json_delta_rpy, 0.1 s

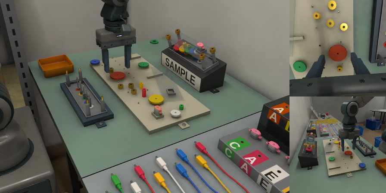R 437 66 874, 0 0 -100, -100 0 0, 59. Camera 112 -695 1275, 41 74 -53, 88 -48 1

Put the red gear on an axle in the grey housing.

{"arm": {"position": {"x": -0.1, "y": 0.0, "z": -7.5}}}
